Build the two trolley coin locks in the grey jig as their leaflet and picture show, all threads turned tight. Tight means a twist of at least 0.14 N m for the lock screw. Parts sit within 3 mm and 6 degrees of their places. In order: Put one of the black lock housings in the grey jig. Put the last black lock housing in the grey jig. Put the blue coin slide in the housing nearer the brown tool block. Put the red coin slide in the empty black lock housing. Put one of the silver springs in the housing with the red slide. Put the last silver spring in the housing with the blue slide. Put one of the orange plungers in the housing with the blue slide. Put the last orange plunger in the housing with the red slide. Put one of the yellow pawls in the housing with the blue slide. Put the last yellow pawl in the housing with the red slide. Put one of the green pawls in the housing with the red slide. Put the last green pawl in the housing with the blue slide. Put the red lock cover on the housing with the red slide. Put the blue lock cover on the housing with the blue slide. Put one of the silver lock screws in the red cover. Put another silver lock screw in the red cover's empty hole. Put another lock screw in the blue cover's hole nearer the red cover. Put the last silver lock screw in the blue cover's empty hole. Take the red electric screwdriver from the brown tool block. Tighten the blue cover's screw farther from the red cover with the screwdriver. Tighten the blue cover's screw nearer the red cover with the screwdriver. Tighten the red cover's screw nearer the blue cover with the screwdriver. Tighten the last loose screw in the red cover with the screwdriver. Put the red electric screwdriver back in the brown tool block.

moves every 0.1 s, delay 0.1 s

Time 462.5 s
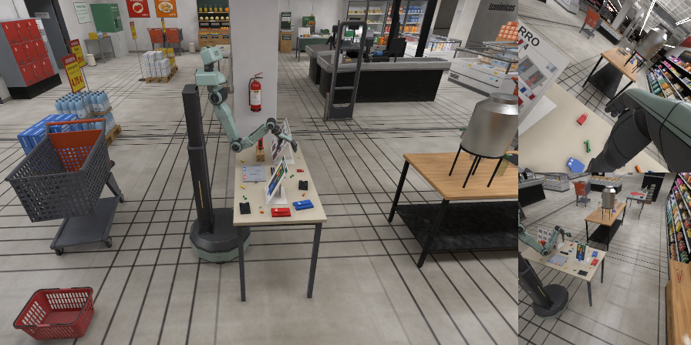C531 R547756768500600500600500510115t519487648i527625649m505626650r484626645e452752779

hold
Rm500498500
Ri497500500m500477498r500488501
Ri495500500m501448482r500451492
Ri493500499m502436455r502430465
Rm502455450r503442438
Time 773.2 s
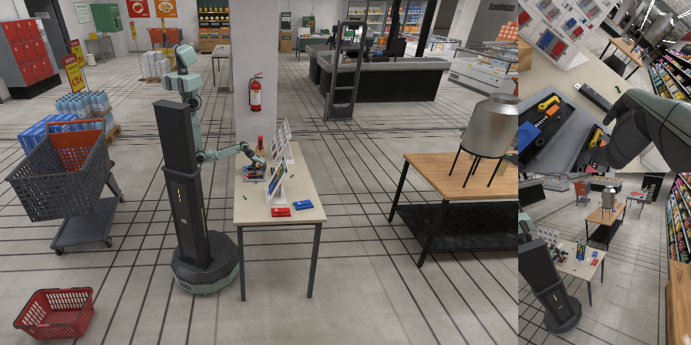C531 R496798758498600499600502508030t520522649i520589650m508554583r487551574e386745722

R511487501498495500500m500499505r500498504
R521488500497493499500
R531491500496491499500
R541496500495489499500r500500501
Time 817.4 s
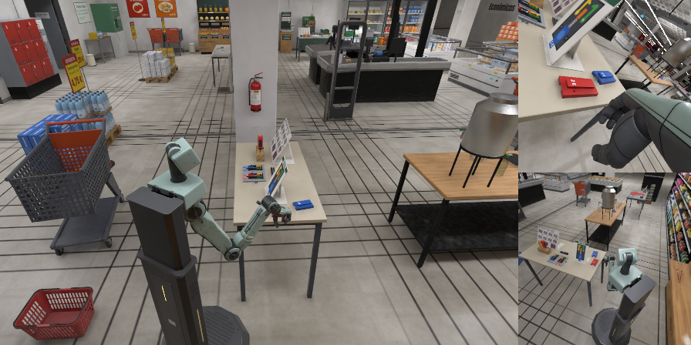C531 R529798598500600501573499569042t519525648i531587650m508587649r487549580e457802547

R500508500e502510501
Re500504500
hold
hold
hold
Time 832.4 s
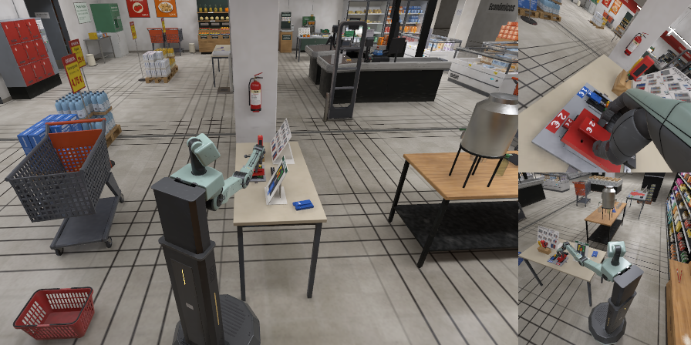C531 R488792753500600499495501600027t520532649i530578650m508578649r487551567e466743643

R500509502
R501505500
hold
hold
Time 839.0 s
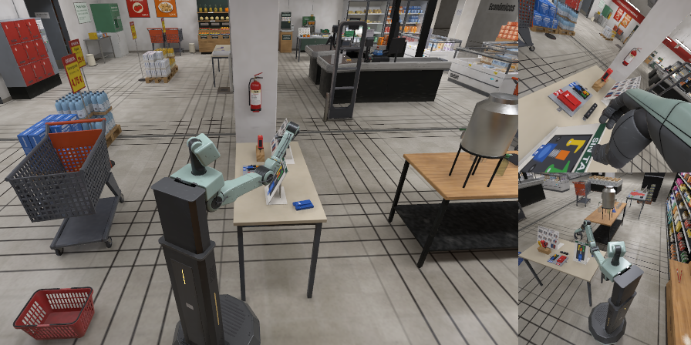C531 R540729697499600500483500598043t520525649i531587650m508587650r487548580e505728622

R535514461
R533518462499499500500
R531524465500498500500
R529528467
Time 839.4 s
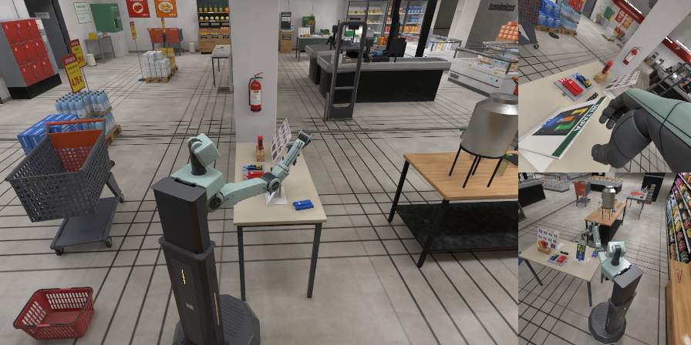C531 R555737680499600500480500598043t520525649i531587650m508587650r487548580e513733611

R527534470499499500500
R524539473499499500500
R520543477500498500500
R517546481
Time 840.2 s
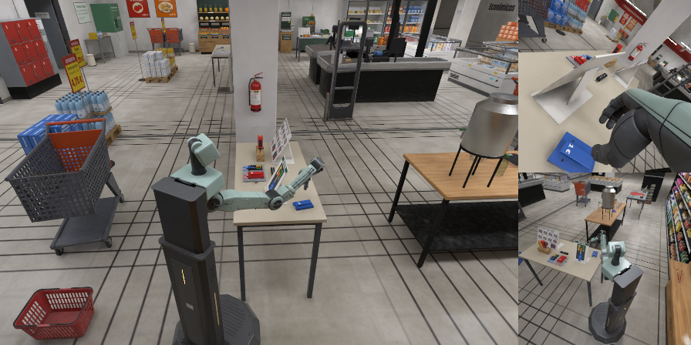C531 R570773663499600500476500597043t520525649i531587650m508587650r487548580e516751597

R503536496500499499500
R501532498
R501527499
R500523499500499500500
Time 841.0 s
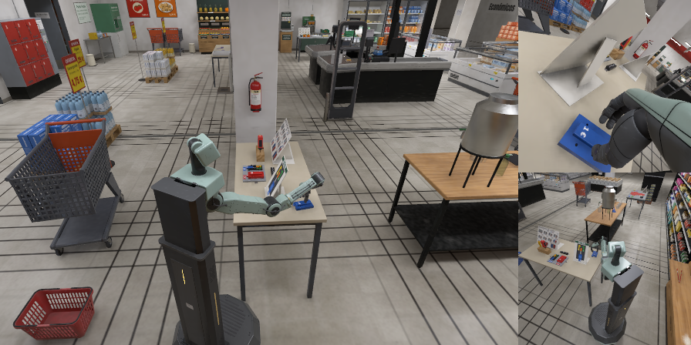C531 R572796661499600500473500596043t520525649i531587650m508587650r487548580e512761593

hold
hold
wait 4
R500506501
R500512501
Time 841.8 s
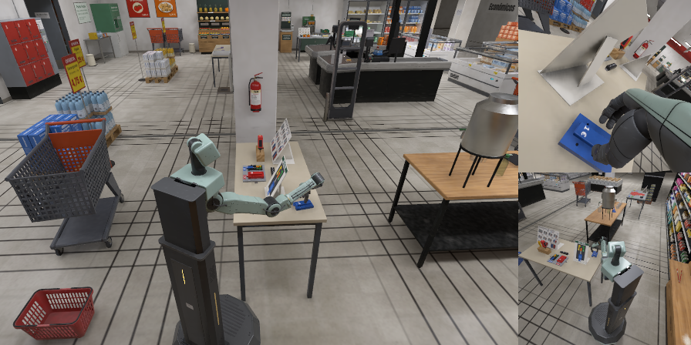C531 R572797661500600500474500596043t520525649i531587650m508587650r487548580e512761593

R500514501
R500513501
R499511500
R499507500500500499500
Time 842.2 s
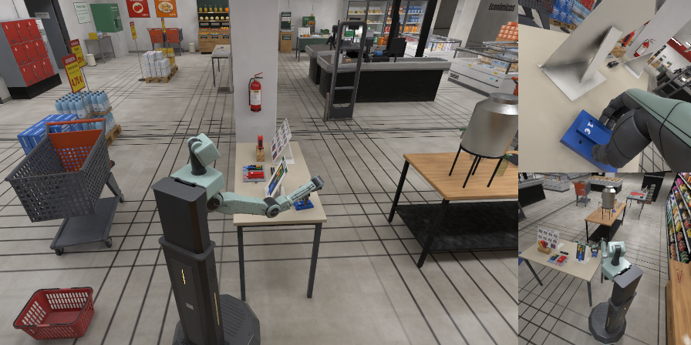C531 R572803662499600500473500596043t520525649i531587650m508587650r487548580e512762593

R500503500
hold
Rt500502500i500499500m500499500
Rt500505500i500496500m500495500
hold
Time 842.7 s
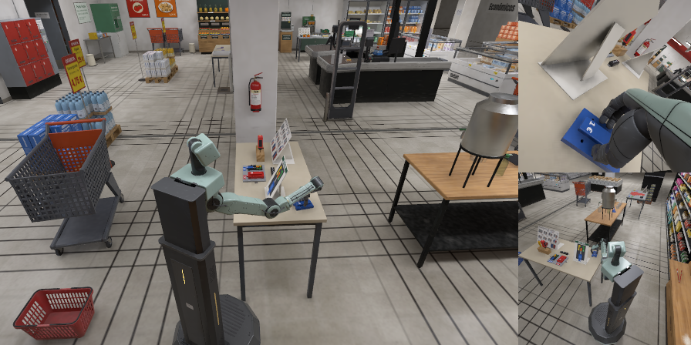C531 R572804662500600500473500596041t520526649i531587650m508587650r487548580e511764593

Rt500505500i500496500m500495500
Rt500504500i500496500m500495500
Rt500504500i500496500m500495500
Rt499500500i500496500m500499500
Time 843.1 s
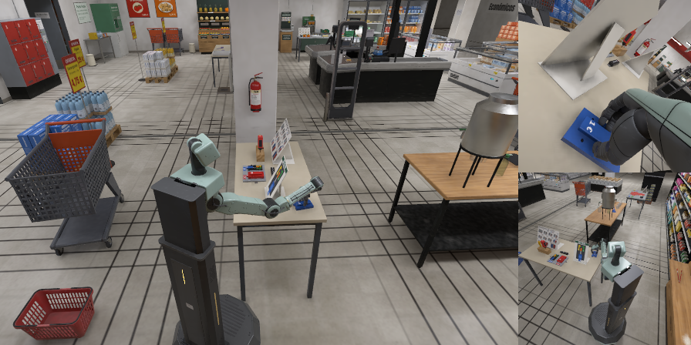C531 R572804662500600500473500596031t520531649i531581650m508580650r487548580e511764593

Ri500496501m500501500
Rt500504499i499500500m500498499
Rt501512497i499498499m500494498r500500497
Rt502518495i499495497m500491497r500500496
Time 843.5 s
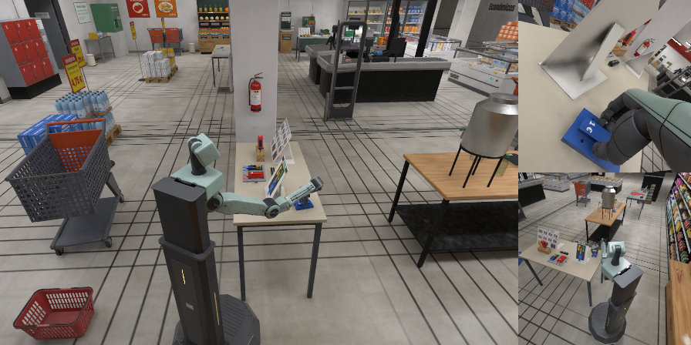C531 R572804662500600500473500596030t519530649i531579650m508580650r487548580e511764593

Rt502519495i500492498m499491497
Rt501517496r500500496
hold
Rr500500497
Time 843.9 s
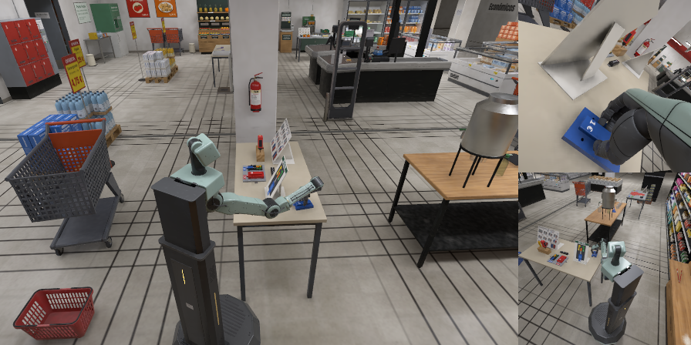C531 R572804662500600500473500596027t520533648i531580650m508579650r487548575e511764593

Rr500501497
hold
Rm500491497r500501497
R500499500
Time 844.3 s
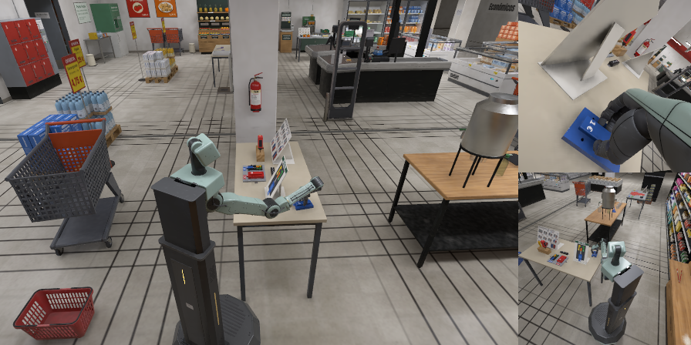C531 R572804662500600500474500596027t520533648i531579650m508579650r487549571e511764593

R500498500r500501497
R500496500
R500495500
R500493500r500501499
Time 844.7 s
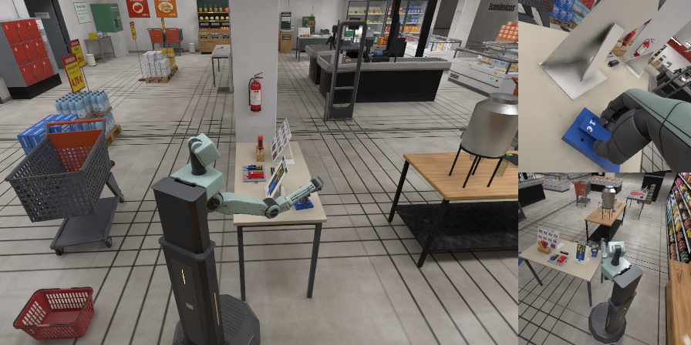C531 R572803662500600500474500596027t520533648i531579650m508579650r487550568e511763593

R500491500
R500490500
R499490500
R499492500
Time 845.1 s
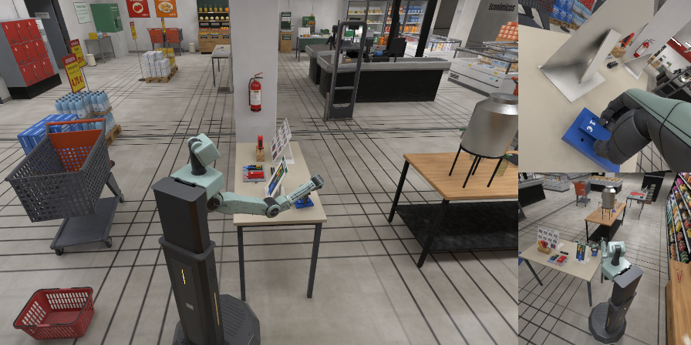C531 R572799662500600500474500596027t520533648i531579650m508579650r487551567e512762593

R500495500
hold
hold
hold
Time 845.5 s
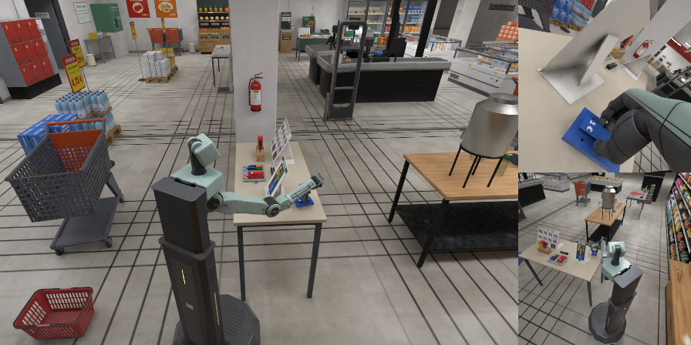C531 R572797662500600500473500596027t520533648i531579650m508579650r487551567e512762594

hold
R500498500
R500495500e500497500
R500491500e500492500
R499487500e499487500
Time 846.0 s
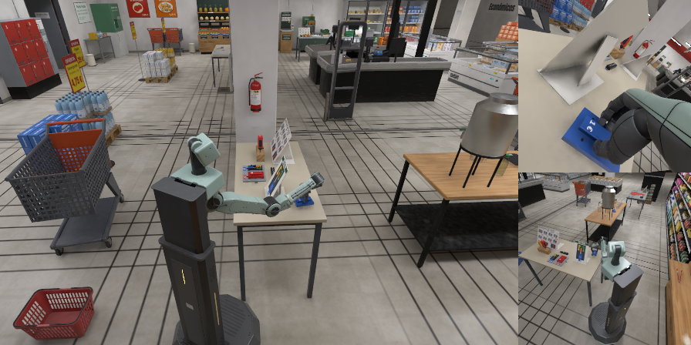C531 R572795662500600500474500596027t520533648i531579650m508579650r487551567e512760594

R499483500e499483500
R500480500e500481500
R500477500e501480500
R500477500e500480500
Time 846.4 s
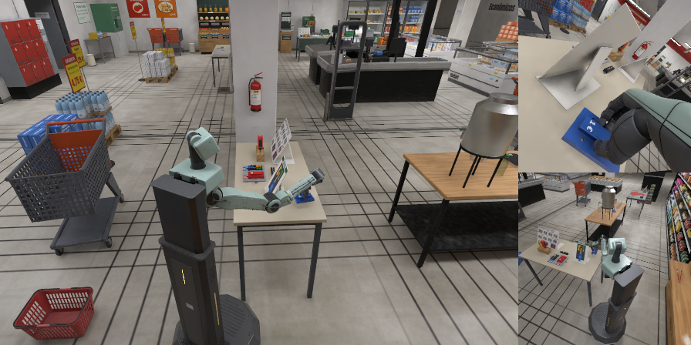C531 R572788662500600500474500596027t520533648i531579650m508579650r487551567e512754594

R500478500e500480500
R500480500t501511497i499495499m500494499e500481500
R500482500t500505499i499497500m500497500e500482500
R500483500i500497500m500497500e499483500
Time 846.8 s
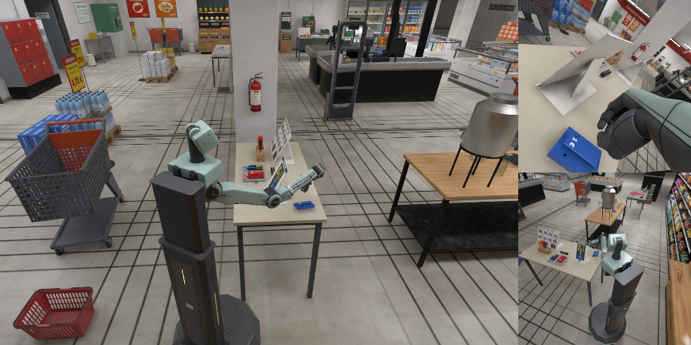C531 R572778662500600500474500596001t521550644i530571648m508569647r487551567e512745594

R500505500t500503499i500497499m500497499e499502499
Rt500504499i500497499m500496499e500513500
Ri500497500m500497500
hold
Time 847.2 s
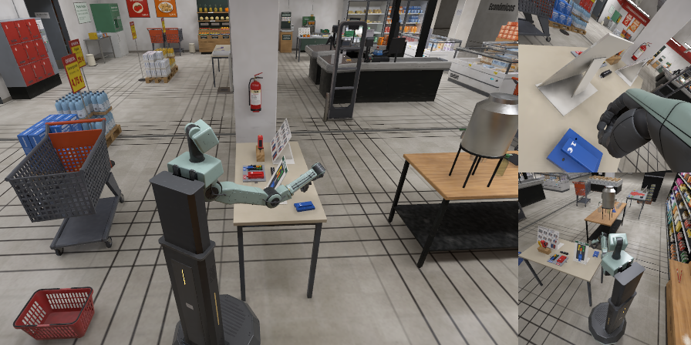C531 R572779662500600500474500596000t521554644i530568647m508566646r487551567e512745594

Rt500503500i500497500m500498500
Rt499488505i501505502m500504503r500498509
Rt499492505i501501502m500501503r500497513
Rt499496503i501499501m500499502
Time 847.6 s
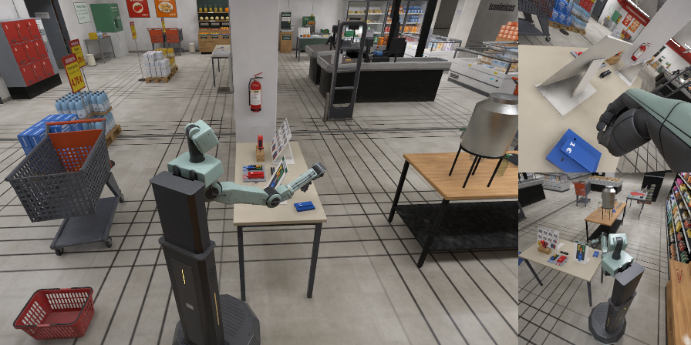C531 R572779662500600500474500596001t520548647i530570649m508567649r487550572e513744594

Rt499503501i500495500m500496500
R500500499t500498500i499500500m500503500
R502501494t500493500i500505500m500508500
R503504489500501500500t500489500i500509500m500511500
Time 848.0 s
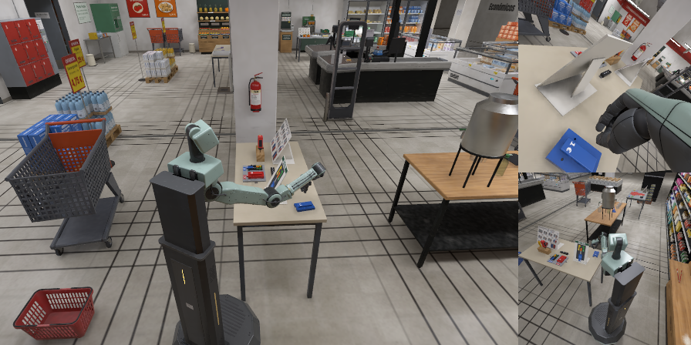C531 R572779661500600500473500596002t519546649i530568650m508567650r487548580e513745594

R503514490500502500500t500488500i500511500m500511500
R503523493500502500500t500488500i500511500m500511500
R501527496500502500500t500489500i500511500m500511500
R501525499t500492500i500508500m500508500
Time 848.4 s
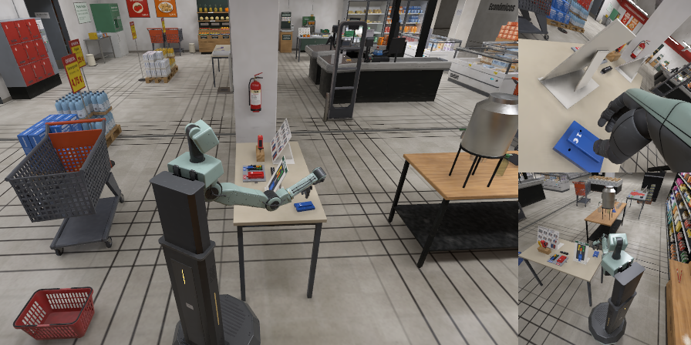C531 R574788657500600500476500597033t519530649i531582650m508583650r487548580e511749591

R500521500500501500500t500495500
R500516500500501500500
R500511500
R499508500
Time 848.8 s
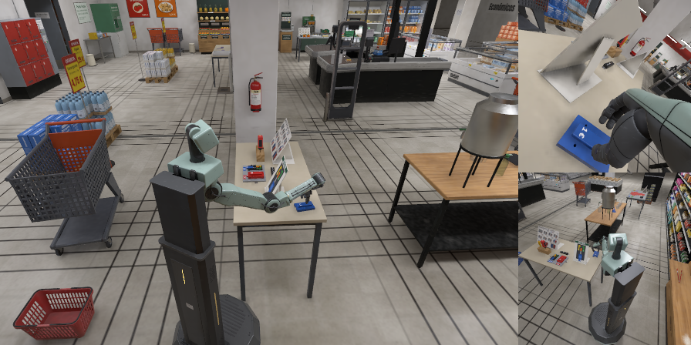C531 R574795657500600500477500597042t519525649i531587650m508587650r487548580e510751590

hold
R500501500
hold
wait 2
R500505500
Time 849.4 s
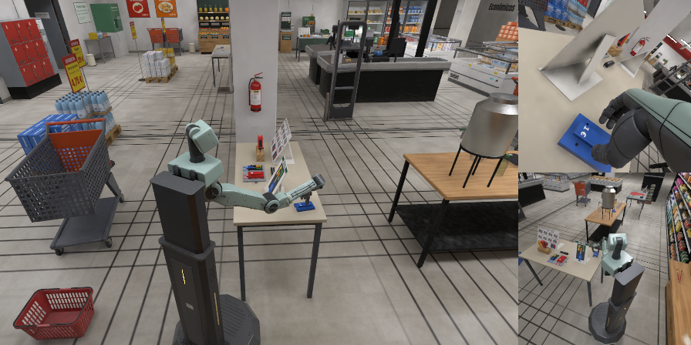C531 R574796657500600500477500597043t519525649i531587650m508587650r487548580e510752590

R500511500
R500514500
R500514500
R500511500
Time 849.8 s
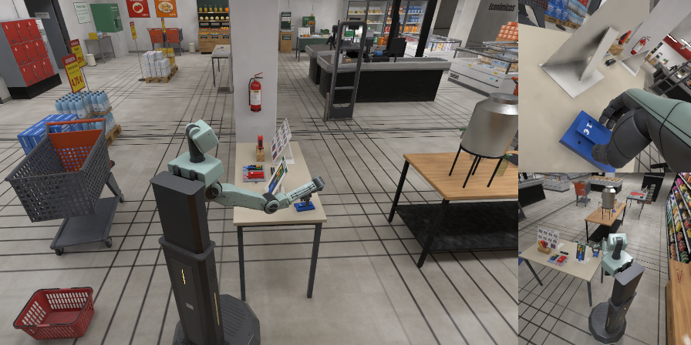C531 R574802657500600500478500597043t519525649i531587650m508587650r487548580e510752590

R499507500
hold
R500500500
hold
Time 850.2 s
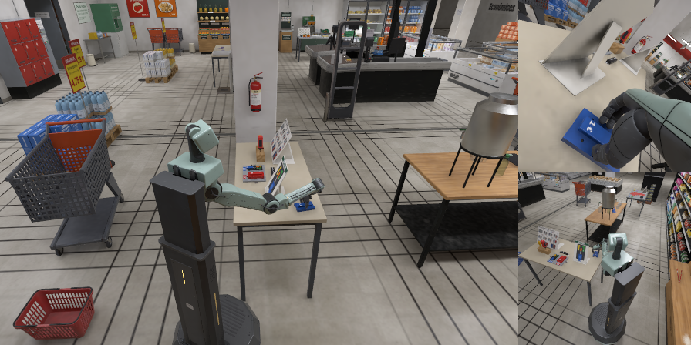C531 R574804657500600500477500597043t519525649i531587650m508587650r487548580e509753590

Rt500505500i500497500m500497500
Rt500507500i500495500m500495500
Ri500495500
Rt500505500i500495500m500495500
Rt500504500i500495500m500495500
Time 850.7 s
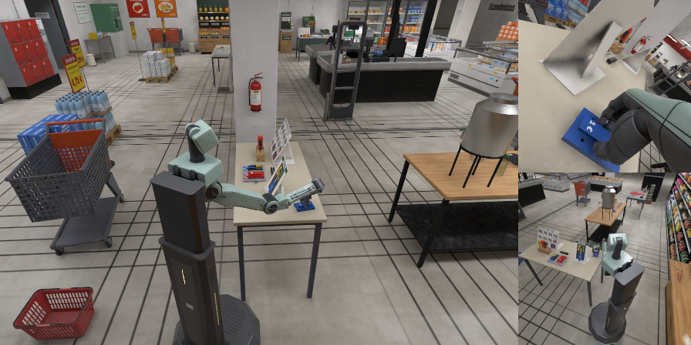C531 R574804657500600500477500597032t519531649i531582650m508582650r487548580e509753590

Rt500499500i500498500m500495500
Rt500504498i500498499m500499499r500500499
Rt501512497i499496499m500497498r500500497
Rt502519495i499493498m500495497r500500496
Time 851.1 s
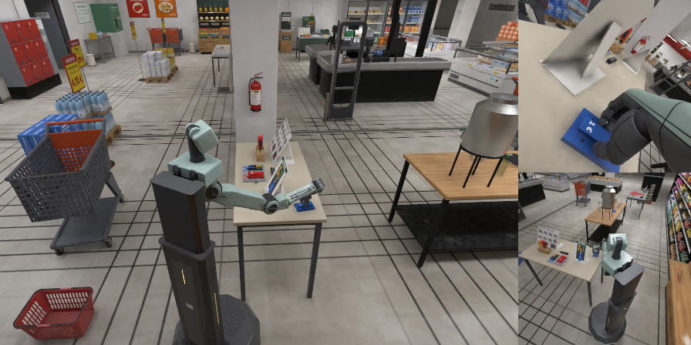C531 R574804657500600500477500597028t519532648i531580650m508580650r487548579e509753590

Rt502518495i499492498m500493497r500500496
Ri499491498m500492498r500500496
Rt501516496r500500497
Rr500500497
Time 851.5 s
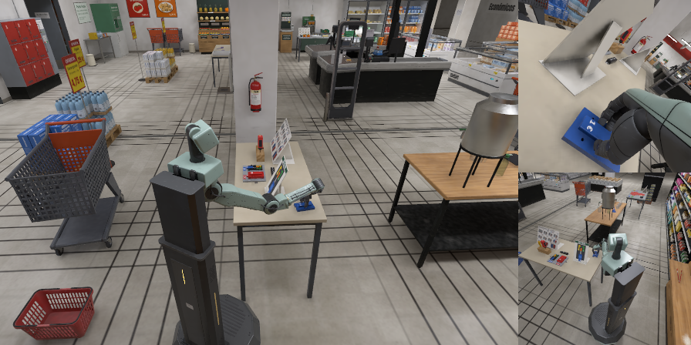C531 R574804657500600500477500597027t520534648i531580650m509580650r487548574e509753590

Rm499492497r500501497
hold
Rr500501497
R500499500
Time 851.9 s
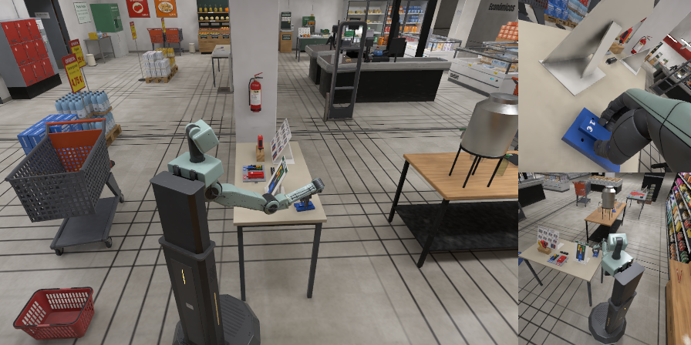C531 R574804657500600500477500597027t519534648i530580650m508580650r487549571e509753590

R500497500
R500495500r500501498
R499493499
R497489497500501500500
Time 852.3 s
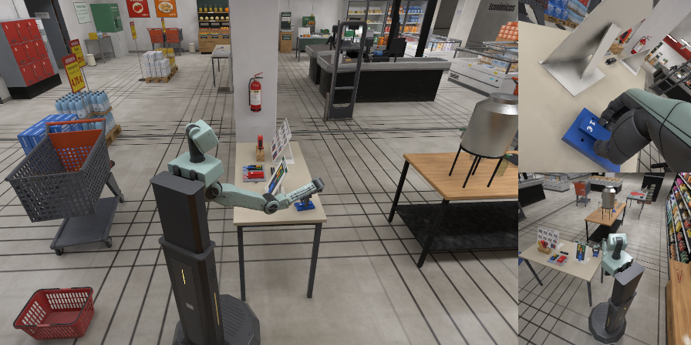C531 R574802657500600500478500597027t519534648i530580650m508580649r487551568e509753589

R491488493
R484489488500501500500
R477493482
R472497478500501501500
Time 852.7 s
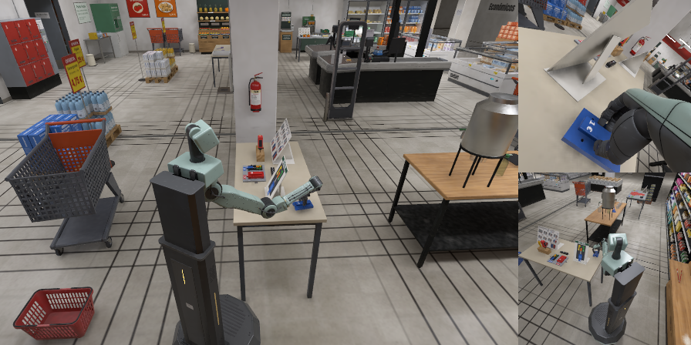C531 R567797652501600500479500598015t520541647i530575649m508576648r487551567e504762586

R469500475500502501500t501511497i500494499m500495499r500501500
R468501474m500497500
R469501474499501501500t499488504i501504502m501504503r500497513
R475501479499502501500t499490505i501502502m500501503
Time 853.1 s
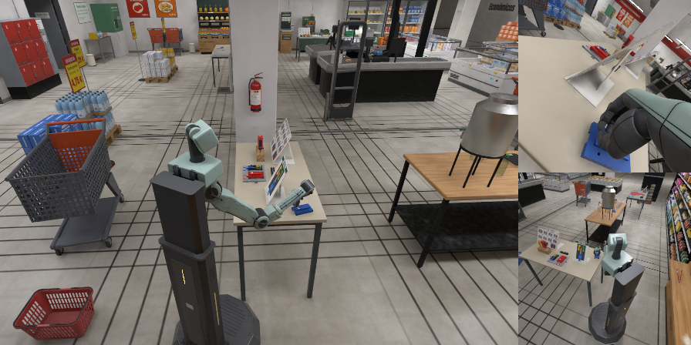C531 R555797642501600501481499598000t521551644i530570648m508571647r487551568e496772580

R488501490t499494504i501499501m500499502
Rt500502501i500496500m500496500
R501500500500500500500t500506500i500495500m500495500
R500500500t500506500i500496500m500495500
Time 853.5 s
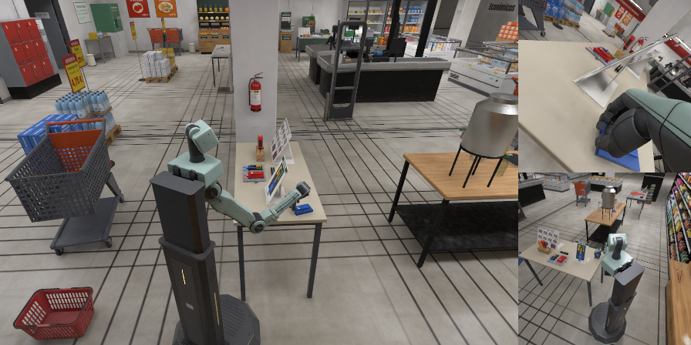C531 R551797638501600501483500599006t520544649i531569650m508570650r487548580e490778576

Ri500495500m500495500
Ri500497500m500498500
R502498502500499500500t500494500i500505500m500505500
R505494504500498500500t500490500i500509500m500509500
